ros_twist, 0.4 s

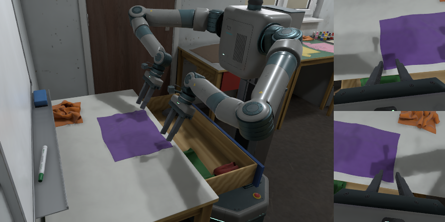R 534 -171 832, 45 1 -89, 2 -100 0, 46. L 530 129 830, 45 0 -89, 2 -100 1, 46. Base. Camera 957 942 1469, -40 -77 -49, -90 44 5

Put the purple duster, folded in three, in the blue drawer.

right_twist: {linear: {x: 0.081, y: 0.035, z: 0.036}, angular: {x: -0.03, y: 0.17, z: 0.38}}
right_gripper: {position: 0.046}
left_twist: {linear: {x: 0.009, y: -0.019, z: 0.034}, angular: {x: -0.02, y: 0.19, z: 0.38}}
left_gripper: {position: 0.046}
cmd_vel: {linear: {x: 0.000, y: 0.000}, angular: {z: 0.000}}
